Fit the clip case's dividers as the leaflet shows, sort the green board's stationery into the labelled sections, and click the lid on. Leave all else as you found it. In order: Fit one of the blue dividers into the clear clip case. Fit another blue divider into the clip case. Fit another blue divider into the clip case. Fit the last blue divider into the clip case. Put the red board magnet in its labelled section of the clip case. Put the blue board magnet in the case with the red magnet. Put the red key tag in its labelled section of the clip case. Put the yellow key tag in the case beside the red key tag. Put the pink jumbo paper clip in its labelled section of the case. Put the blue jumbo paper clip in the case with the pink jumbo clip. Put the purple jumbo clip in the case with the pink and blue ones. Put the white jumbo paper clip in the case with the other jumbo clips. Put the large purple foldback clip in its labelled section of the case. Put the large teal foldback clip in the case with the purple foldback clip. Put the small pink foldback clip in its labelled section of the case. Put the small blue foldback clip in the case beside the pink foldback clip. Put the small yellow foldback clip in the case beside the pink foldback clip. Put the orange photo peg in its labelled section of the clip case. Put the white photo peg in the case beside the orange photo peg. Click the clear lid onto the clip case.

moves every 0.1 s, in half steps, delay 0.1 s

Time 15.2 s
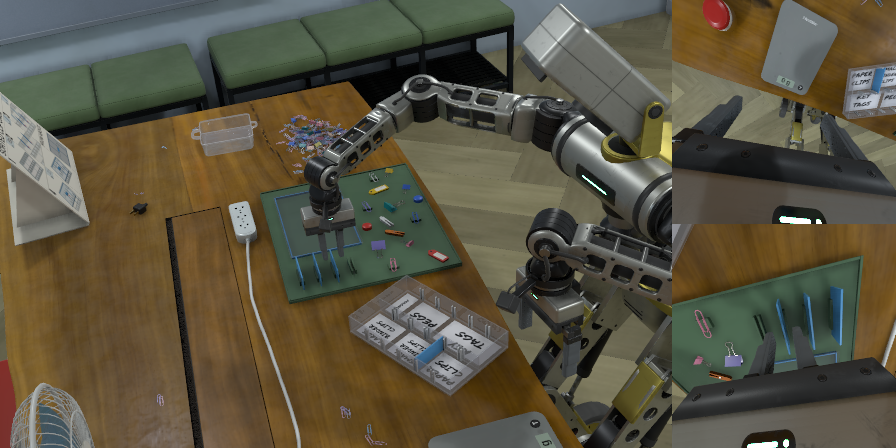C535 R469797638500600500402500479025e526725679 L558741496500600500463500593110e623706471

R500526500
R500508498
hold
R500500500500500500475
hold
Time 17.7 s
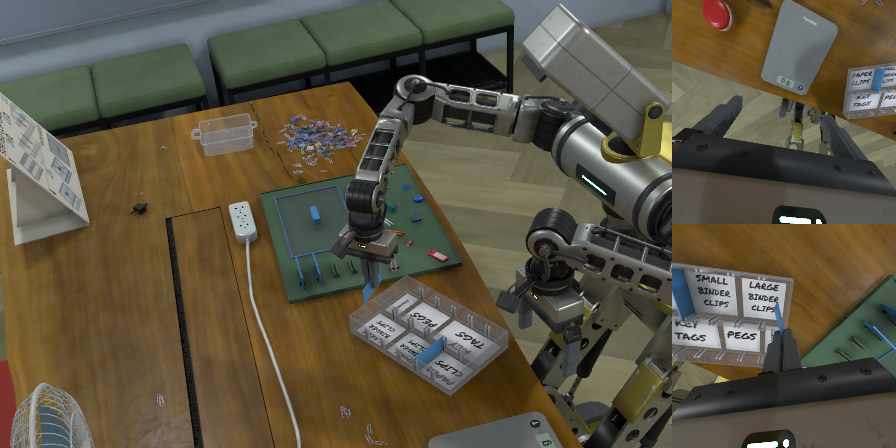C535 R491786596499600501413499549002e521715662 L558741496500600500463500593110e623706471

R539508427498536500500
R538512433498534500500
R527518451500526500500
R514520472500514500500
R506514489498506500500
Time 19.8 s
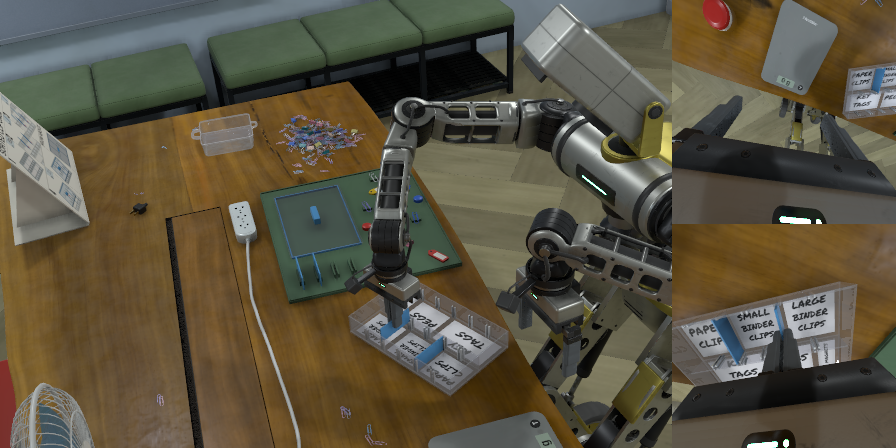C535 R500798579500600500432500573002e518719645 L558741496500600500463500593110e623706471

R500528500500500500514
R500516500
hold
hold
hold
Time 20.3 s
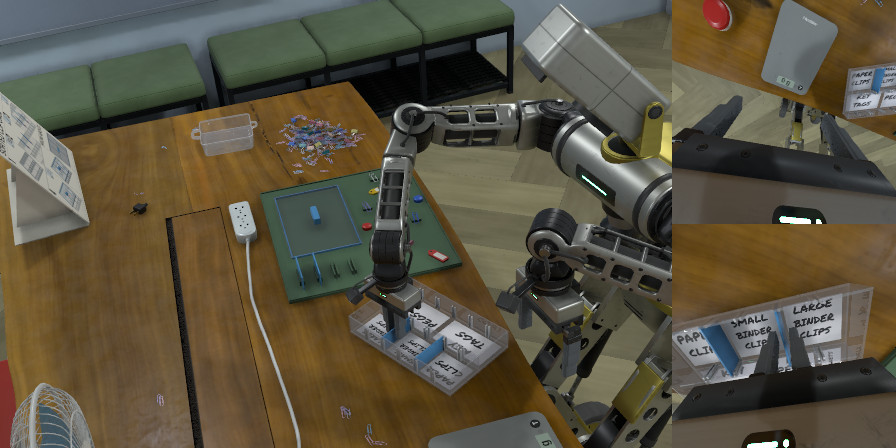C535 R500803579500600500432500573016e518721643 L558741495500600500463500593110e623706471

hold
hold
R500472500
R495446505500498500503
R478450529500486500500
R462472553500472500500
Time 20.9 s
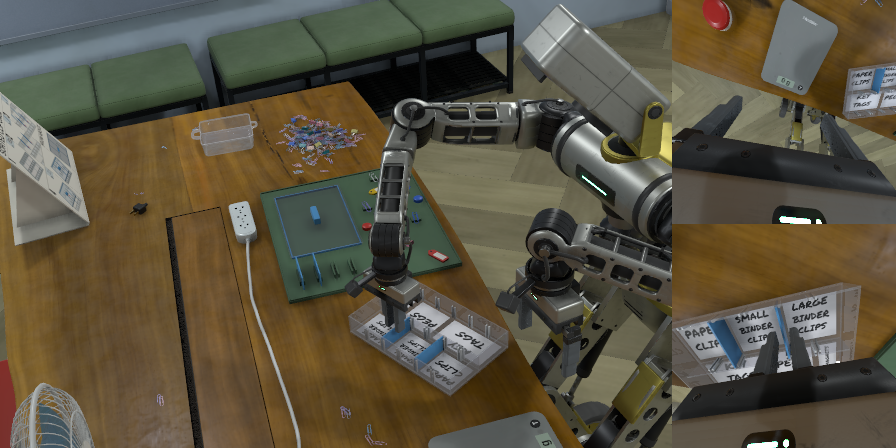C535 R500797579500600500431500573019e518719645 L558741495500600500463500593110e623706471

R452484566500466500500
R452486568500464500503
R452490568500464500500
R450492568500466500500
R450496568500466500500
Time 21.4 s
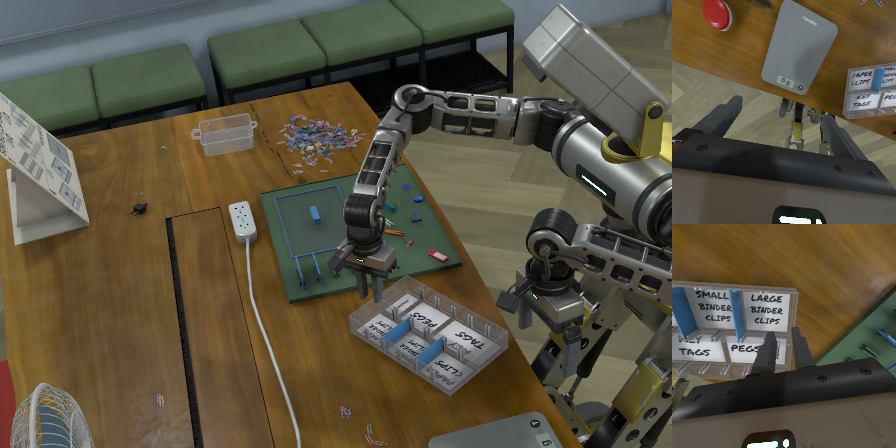C535 R488792596500600500412500548022e519718659 L558741495500600500463500593110e623706471

R452498568502464500500
R452500568502464500500
R450500568500466500503e507504523
R452502568500466500500e505504519
R452504568500464500500e504508515
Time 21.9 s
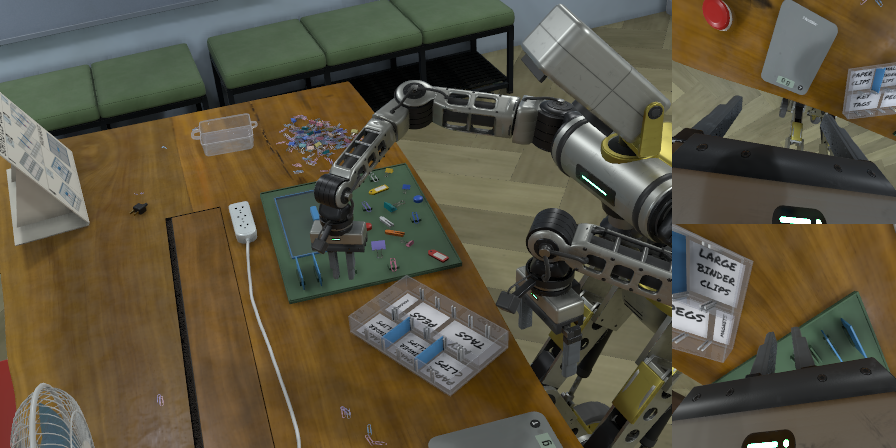C535 R474791615501600500401500517025e521720667 L558742496500600500463500593110e623706471

R452508568500464500500
R452510566500466500500
R460512555500470500500
R470512540500476502500
R483506522
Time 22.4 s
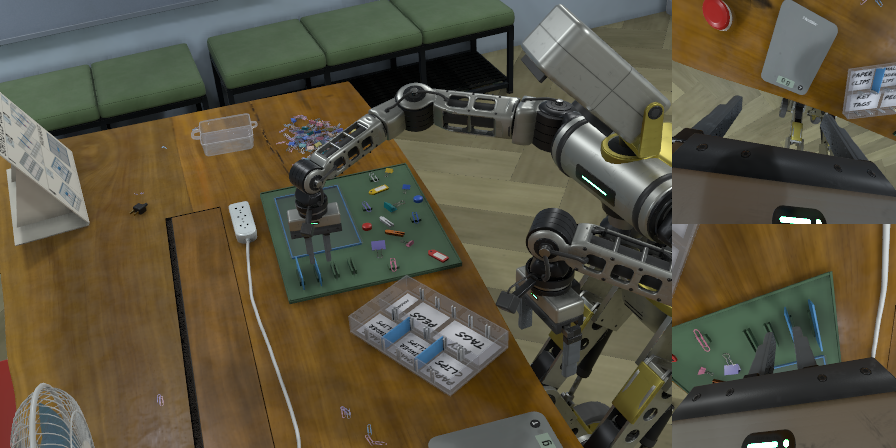C535 R461793633501600500401501485025e522724670 L558741496500600500463500593110e623706471

hold
R500500500502500500500
hold
R500502500
R500510500500498500500
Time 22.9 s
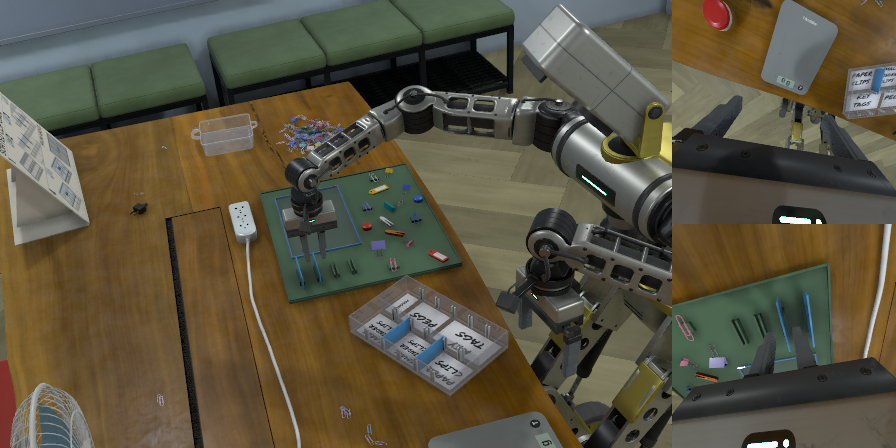C535 R459794636500600501402500480025e522725669 L558741495500600500463500593110e623706471

R500520500
R500532500
R500538500
R500526500
hold
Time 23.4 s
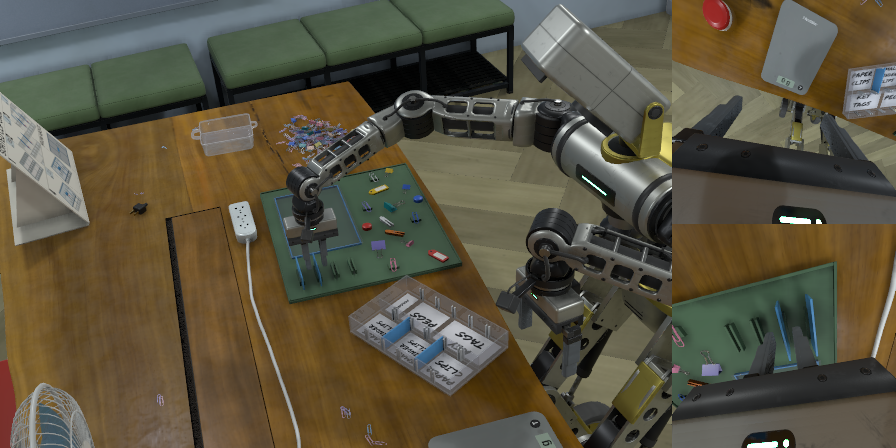C535 R459801636500600501402500479025e521728668 L558741496500600500463500593110e623706471

R500500500
R500500500500500500475
hold
hold
hold
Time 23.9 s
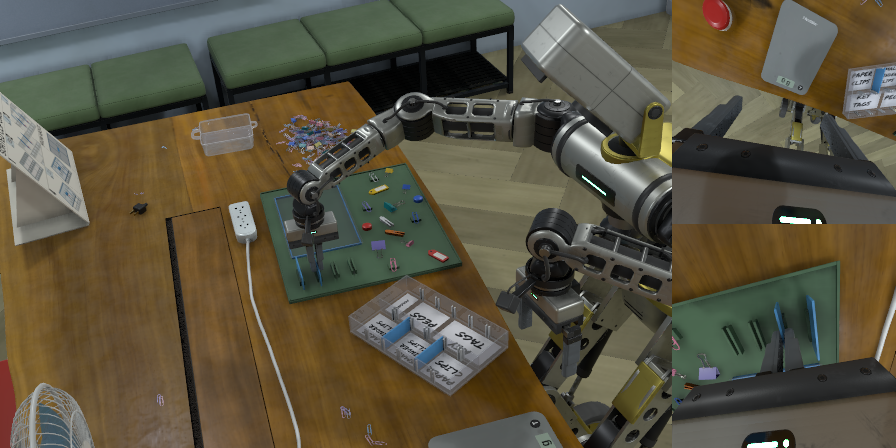C535 R459802636500600501402500479002e521728668 L558741496500600500463500593110e623706471

hold
hold
R500484500
R500468500
R500452500
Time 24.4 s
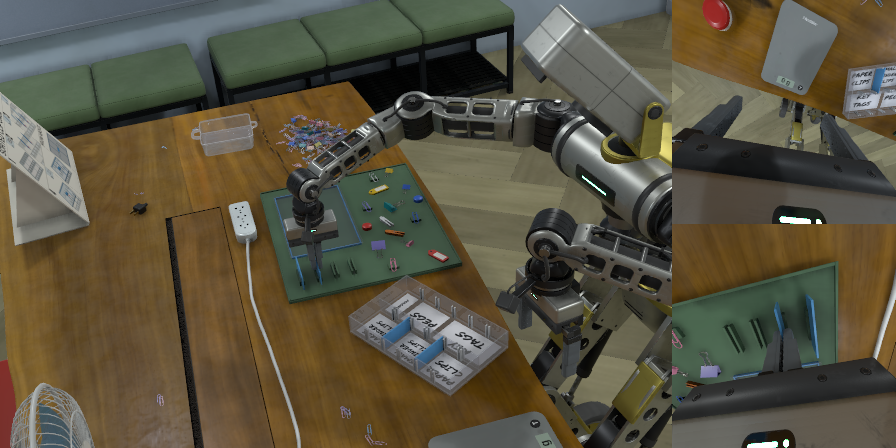C535 R459799636500600501402500479002e521728668 L558742496500600500463500593110e623706471

R507446495500502500500
R534456473500514500500
R564474449500530500500
R579484441500536500500e511476522
R584488437500538500500e508478513
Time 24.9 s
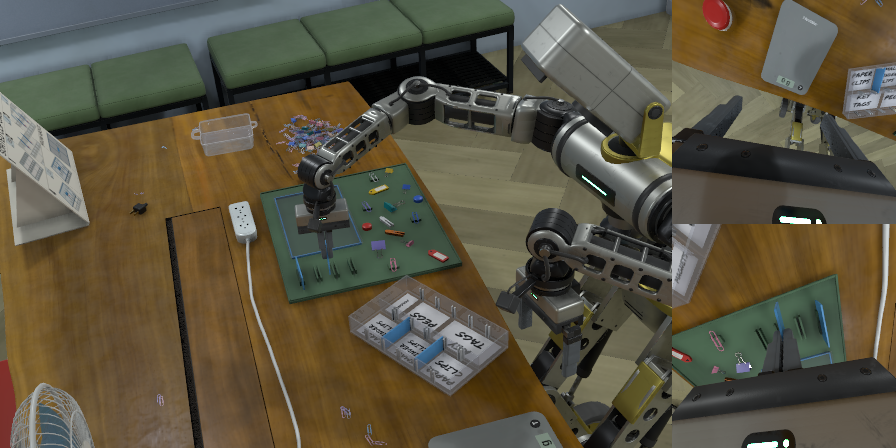C535 R469789628499600501400499494002e523721673 L558741495500600500463500593110e623706471

R584490435498538498500e505480505
R582494435498538498500 Le506494501
R582496435500538500500
R582496437500538500500
R582498437500538498500
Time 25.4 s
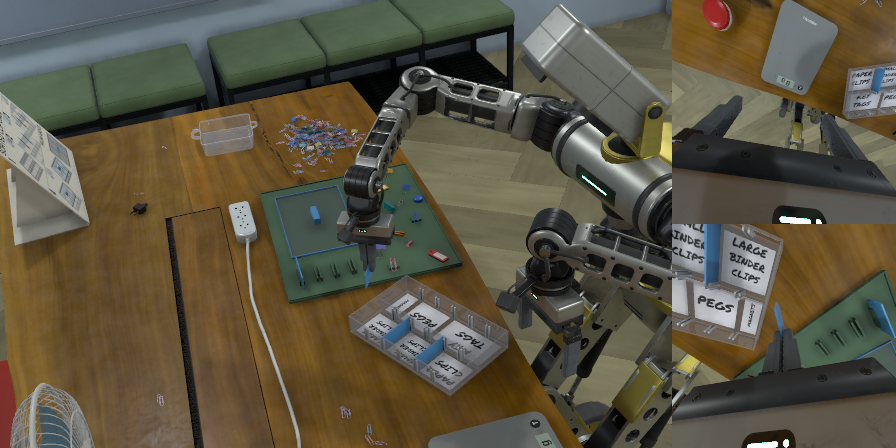C535 R492786611499600501404499529002e524716674 L558741496500600500463500593110e623705471

R582500435498538498500
R582502435498538500500
R582504437500538500500e489484452
R580508439500538500500e488486442
R575512444500534500500e490492444
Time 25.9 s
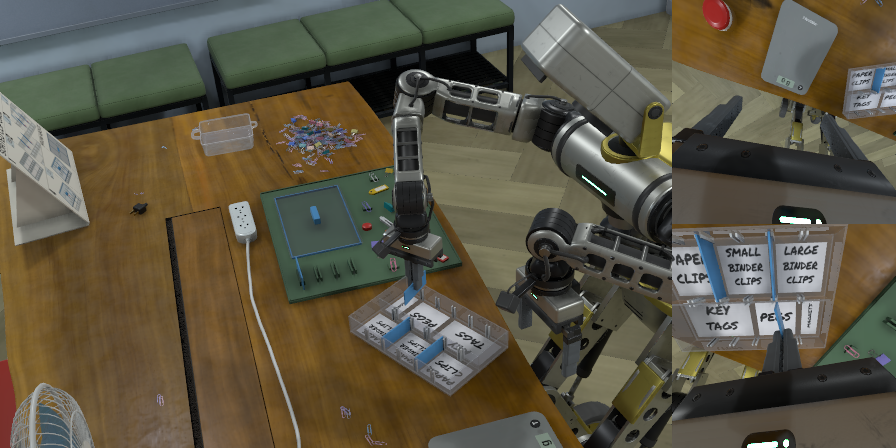C535 R515787593499600501421499561002e521712664 L558741496500600500463500593110e623705471

R552518461500524498500e492500456
R527520480498514498500
R509514491
R502506498
hold
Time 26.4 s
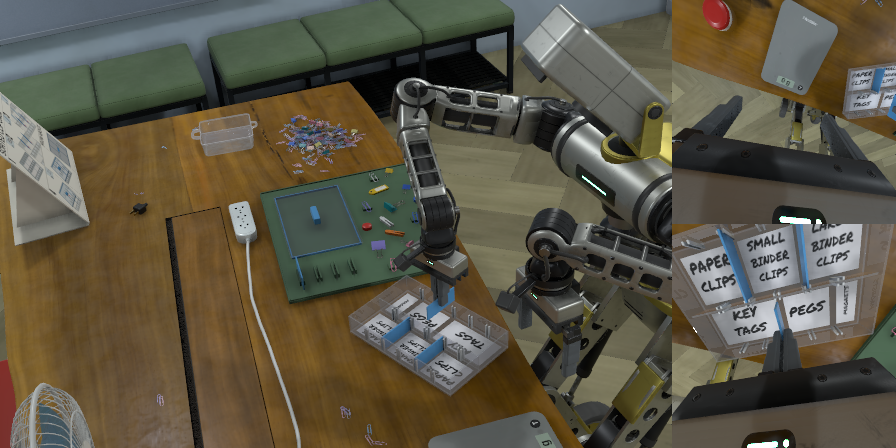C535 R524791586500600500432500573002e520712654 L558741496500600500463500593110e623705471

hold
R498502500
R496506497
R498514498502502500500
R500520500
R500520500500500500500
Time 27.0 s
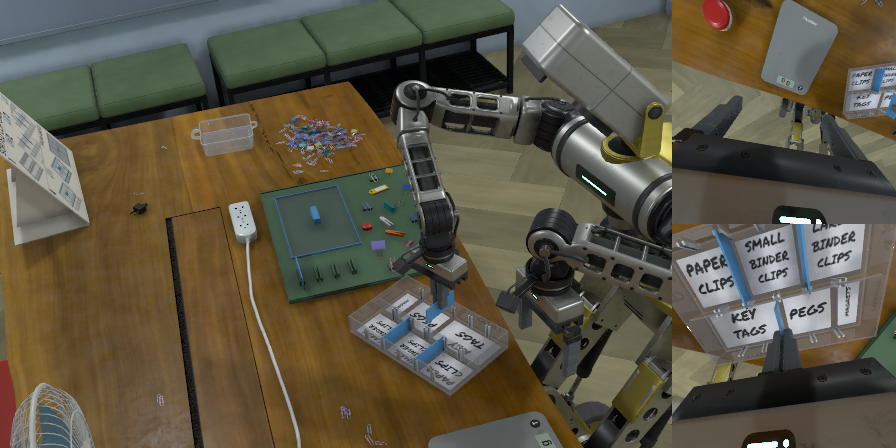C535 R524793585500600501432499574002e519713653 L558741495500600500463500593110e623705471

R500518500
R500512500
hold
hold
hold
R500512500
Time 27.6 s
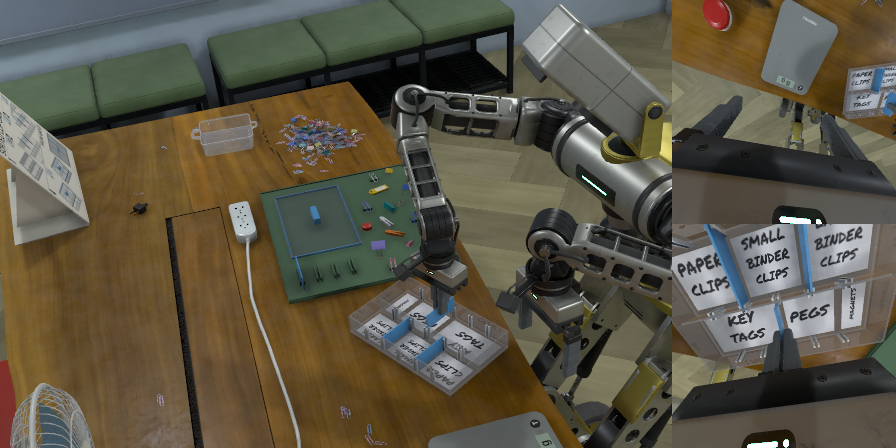C535 R524797585500600501432500573002e519715652 L558741496500600500463500593110e623705471

R500526500
R500532500
R500528500500500500514
R500516500
hold
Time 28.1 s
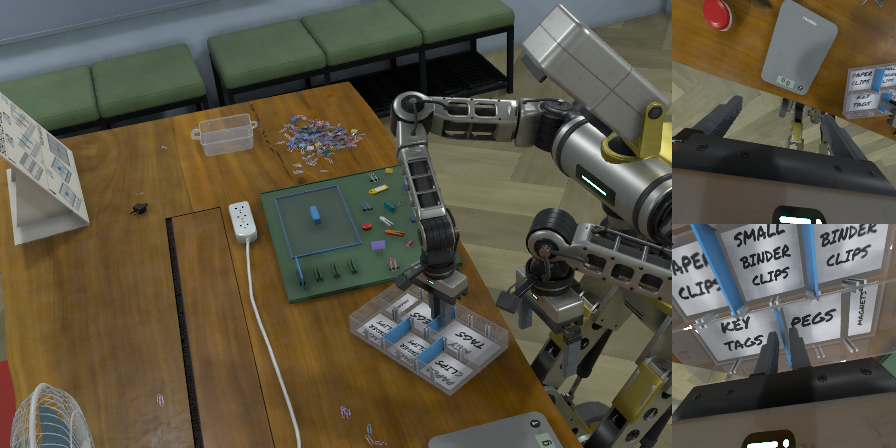C535 R524803585500600501432500573016e518719651 L558741495500600500463500593110e623705471

hold
hold
hold
R500472500
R493446505500498500503
R462452525500484500500
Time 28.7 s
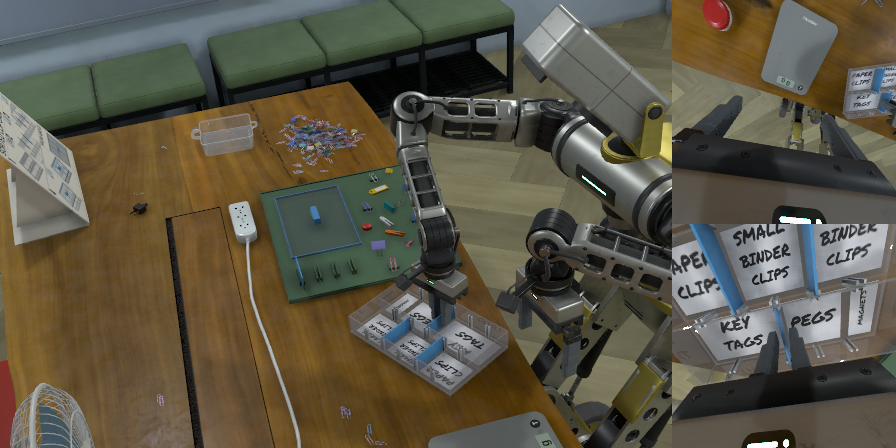C535 R524801585500600501432500573016e518718651 L558742495500600500463500593110e623705471

R429470544500472500504
R413482556500466500500e511496552
R411486558500464500500
R411490558500464500500
R411494558500464500504
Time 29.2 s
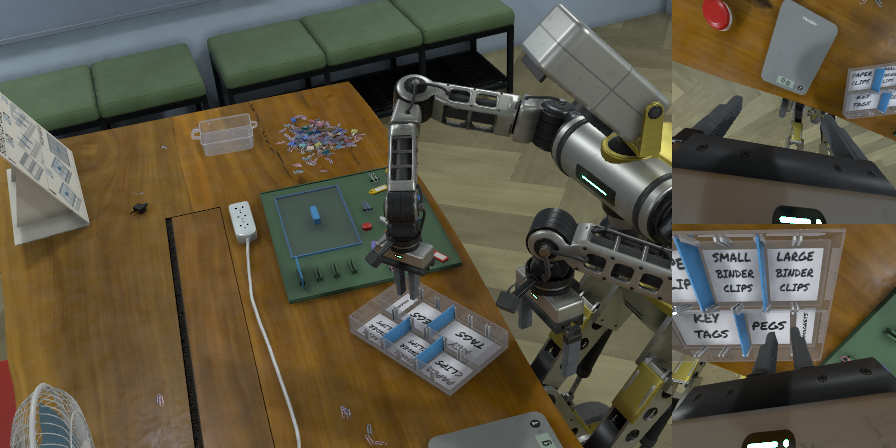C535 R506792597500600501416500554020e521715664 L558741496500600500463500593110e623705471

R411496558500464500500
R411496560500464502500
R411498558500464502500
R411500558500464500500
R409504558500464500500
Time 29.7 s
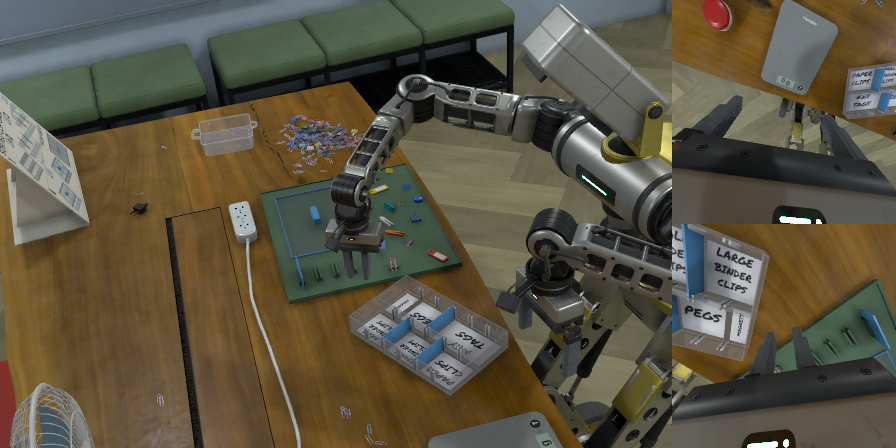C535 R479791615500600500402500520024e522720670 L558741496500600500463500593110e623705471

R411506558502462502500
R411508558502462502500
R413510554500466502500
R429512544500472502500
R449510531500478502500
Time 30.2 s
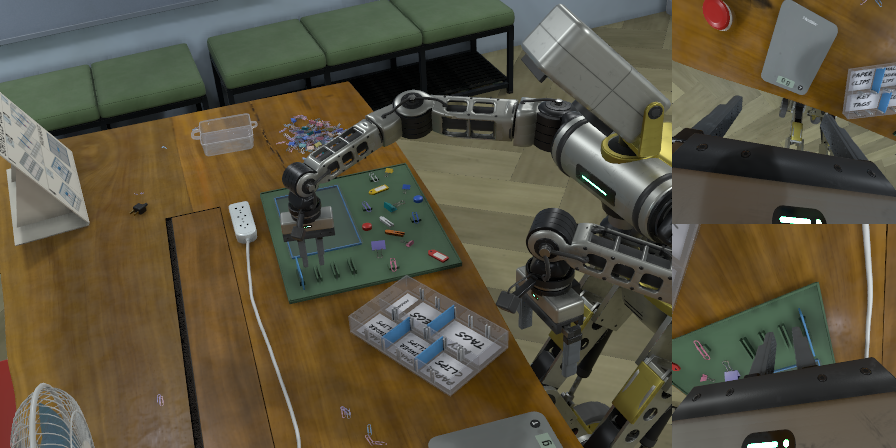C535 R456792630500600500401500490024e519725663 L558741496500600500463500593110e623705471

R474506514500488502500
R492502503
hold
hold
hold
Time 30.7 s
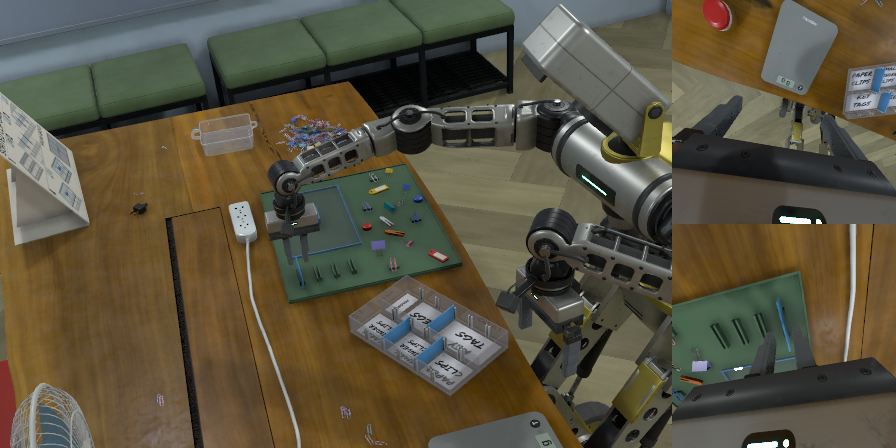C535 R450794634500600499402500480024e518729656 L558741496500600500463500593110e623705471

hold
R500510500502498500500
R500522500502498498500
R500536500
R500542500
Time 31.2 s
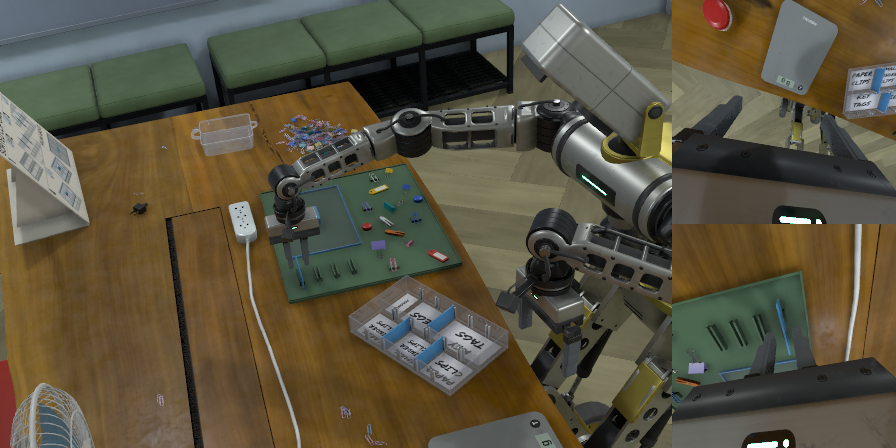C535 R450797634500600501402500479024e518730654 L558741495500600500463500593110e623705471

R500526500
R500508500
hold
R500500500500500500476
hold
hold
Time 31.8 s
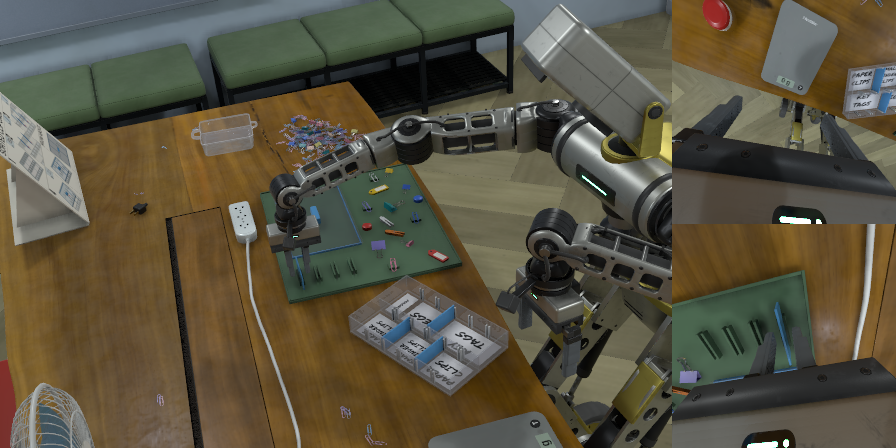C535 R450802634500600501402500479016e518734653 L558741496500600500463500593110e623705471

hold
hold
hold
R500484500
R500466500
R500452500
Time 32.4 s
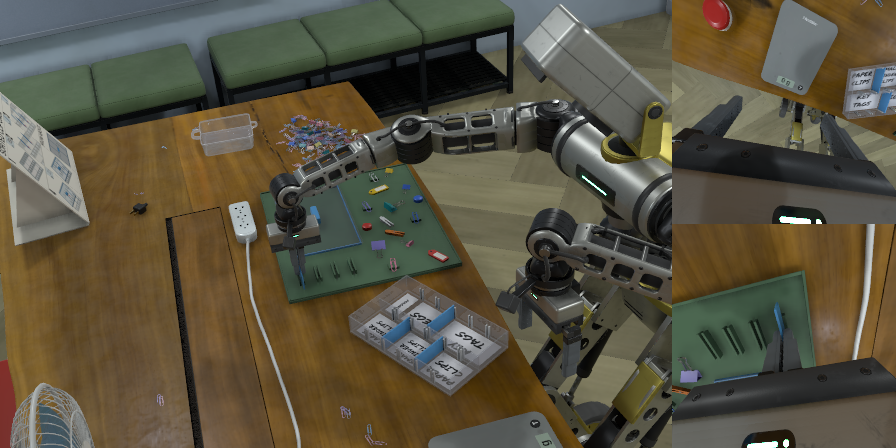C535 R450801634500600501402500479002e518733653 L558742496500600500463500593110e623705471

R503448496500502500500
R527458484498514500500e506458539
R550474473498526500500e514458561
R567484467500532500500
R572488462500536500500
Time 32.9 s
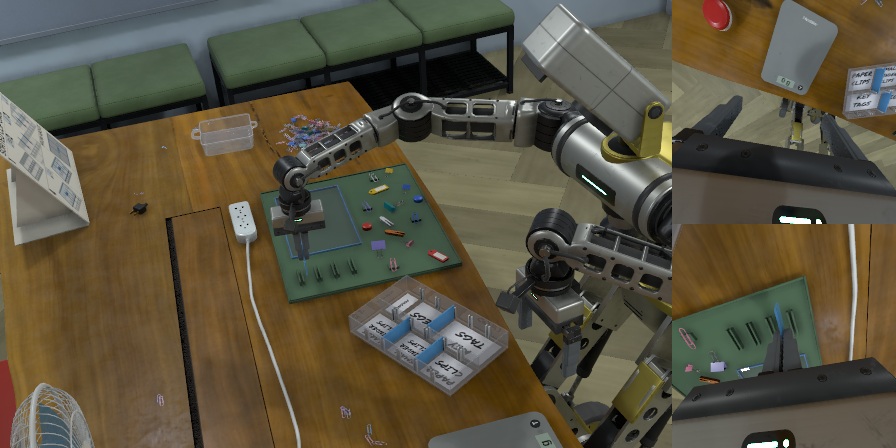C535 R455789631500600500401500489002e519723662 L558741496500600500463500593110e623705471

R574492460500538498500
R574492460500536498500
R574494460500536498500
R574496460498538500500
R574498460498538500500
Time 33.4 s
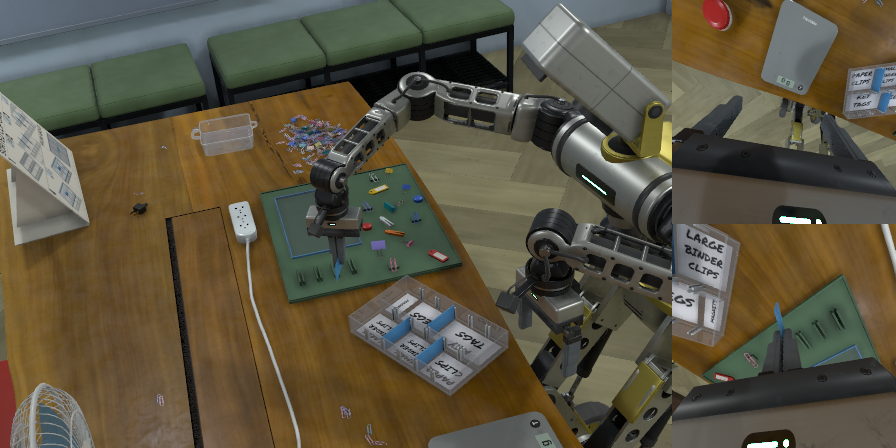C535 R476787620500600501403500523002e523718672 L558742495500600500463500593110e623705471

R574498460500538498500
R572502460500538498500e501484494
R572504460500536500500
R574506460500536500500
R572508462500538500500
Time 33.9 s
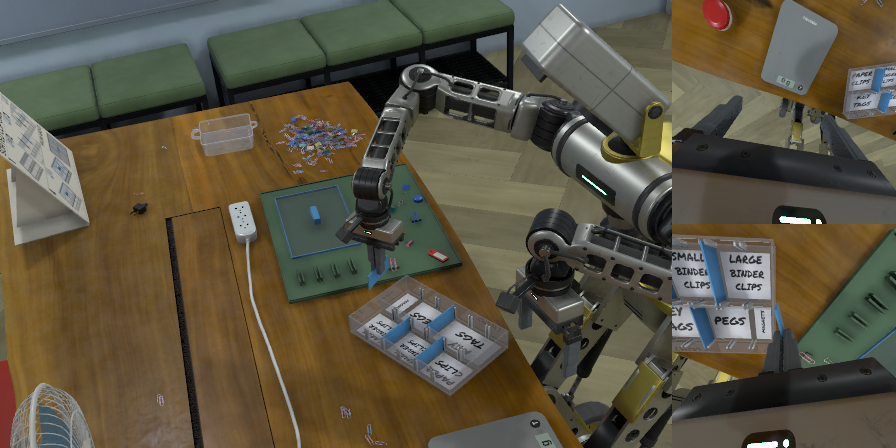C535 R496787609499600500417499556002e524714673 L558742495500600500463500593110e623705471

R557516470500530498500
R533522482500518498500
R515518492
R505508497498502500500
hold
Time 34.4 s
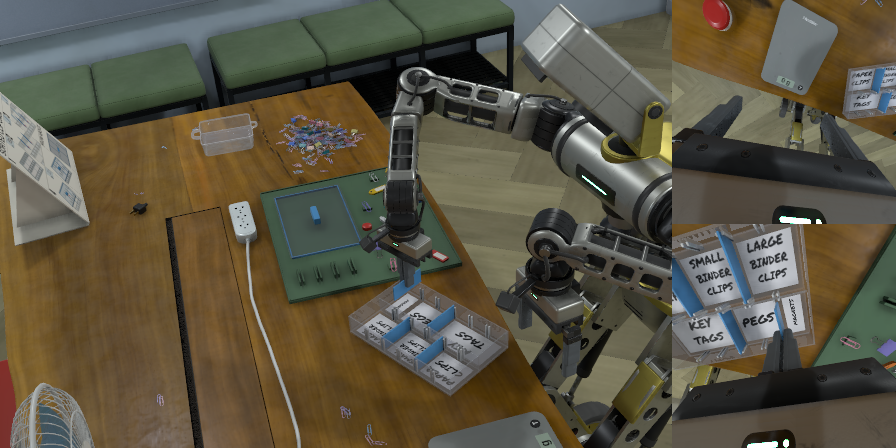C535 R509791602500600501432499573002e523714669 L558741496500600500463500593110e623705471

hold
R500504500
R500508500502500498500
R498514500
R500518500
